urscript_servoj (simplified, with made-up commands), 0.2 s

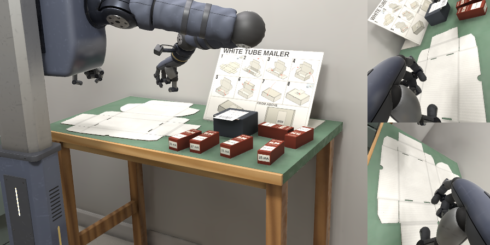R joints 52 71 -75 130 70 -39 -4, 390 -160 973, 5 9 -99, 47 88 10, 27, tips 16 17 107, 16 76 107, 6 44 74, -10 40 66, -22 39 60. L joints 8 49 -19 130 66 -68 -18, 389 161 973, 5 -9 -99, -47 88 -10, 27, tips 16 -18 107, 16 -77 108, 6 -44 75, -10 -40 66, -22 -39 60. Torso joints 780. Base. Camera -1079 -984 1355, 85 44 -28, 45 -89 -4
right: servoj([0.9063, 1.2376, -1.3047, 2.2739, 1.2213, -0.6804, -0.0741])
right: rq_move(182)
right: set_thumb([0.016, 0.017, 0.107])
right: set_index([0.016, 0.076, 0.107])
right: set_middle([0.006, 0.044, 0.074])
right: set_ring([-0.010, 0.040, 0.066])
right: set_little([-0.022, 0.039, 0.060])
left: servoj([0.1393, 0.8595, -0.3347, 2.2750, 1.1530, -1.1931, -0.3206])
left: rq_move(182)
left: set_thumb([0.016, -0.018, 0.107])
left: set_index([0.016, -0.077, 0.108])
left: set_middle([0.006, -0.044, 0.075])
left: set_ring([-0.010, -0.040, 0.066])
left: set_little([-0.022, -0.039, 0.060])
set_torso([0.780])
set_base([0.000, 0.000, 0.0000])

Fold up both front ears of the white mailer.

right: servoj([0.8737, 1.1867, -1.3287, 2.2249, 1.1932, -0.6569, -0.1106])
right: set_middle([0.007, 0.044, 0.075])
right: set_little([-0.021, 0.039, 0.060])
left: servoj([0.0926, 0.8863, -0.3212, 2.2253, 1.1997, -1.1412, -0.4218])
left: set_little([-0.021, -0.039, 0.060])
